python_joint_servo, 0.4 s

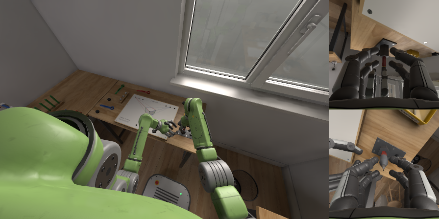R joints -28 -4 63 44 134 127 -136, 483 19 108, 0 0 -100, 48 -88 0, 23, tips 19 -20 146, 18 20 147, -18 20 146, -18 -20 146. L joints 9 -19 20 100 72 -100 -126, 458 93 75, 36 -61 -71, 86 51 0, 24, tips 18 20 147, 18 -20 147, -18 -20 147, -18 20 147. Torso joints 771. Base. Camera 101 27 809, 55 21 -81, 36 -93 0
right.servo_j([-0.496, -0.074, 1.092, 0.762, 2.347, 2.223, -2.367])
right.gripper.move(0.023)
right.move_thumb(0.019, -0.020, 0.146)
right.move_index(0.018, 0.020, 0.147)
right.move_middle(-0.018, 0.020, 0.146)
right.move_ring(-0.018, -0.020, 0.146)
left.servo_j([0.164, -0.335, 0.348, 1.749, 1.260, -1.746, -2.203])
left.gripper.move(0.024)
left.move_thumb(0.018, 0.020, 0.147)
left.move_index(0.018, -0.020, 0.147)
left.move_middle(-0.018, -0.020, 0.147)
left.move_ring(-0.018, 0.020, 0.147)
torso.move(0.771)
base.move(0.000, 0.000, 0.000)

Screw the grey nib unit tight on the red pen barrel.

right.servo_j([-0.487, -0.080, 1.118, 0.730, 2.359, 2.204, -2.582])
right.gripper.move(0.011)
right.move_thumb(0.019, -0.014, 0.146)
right.move_index(0.018, 0.012, 0.147)
right.move_middle(-0.018, 0.013, 0.146)
right.move_ring(-0.018, -0.014, 0.146)
left.move_thumb(0.018, 0.019, 0.147)
left.move_index(0.018, -0.019, 0.147)
left.move_ring(-0.018, 0.019, 0.147)
